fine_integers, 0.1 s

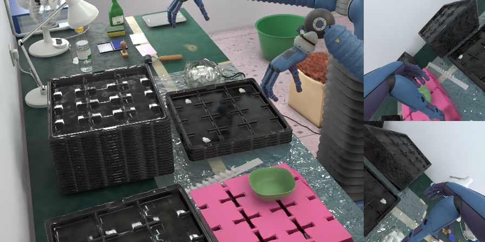R 811 -170 1123, 0 0 -100, 100 0 0, 116, tips 15 -27 139, 23 111 142, 6 111 142, -11 111 137. L 706 417 1097, 0 0 -100, -100 0 0, 77, tips 14 16 143, 24 -76 144, 5 -75 140, -14 -75 139. Camera 1358 1659 1919, -21 -81 -55, -95 29 -6
81134,-16976,112251,22210,22211,-51,11620,1502,-2702,13872,2305,11069,14224,606,11094,14215,-1056,11148,13747,70589,41727,109718,22189,-22195,0,7651,1421,1565,14254,2364,-7641,14385,547,-7531,14049,-1413,-7545,13855

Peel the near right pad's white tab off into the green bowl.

81137,-16990,112253,22214,22207,-29,11620,1502,-2701,13872,2305,11069,14224,606,11094,14215,-1056,11148,13747,70600,41720,109721,22198,-22208,-1,6310,1420,1065,14354,2264,-7241,14185,546,-5931,13449,-1213,-5845,13355
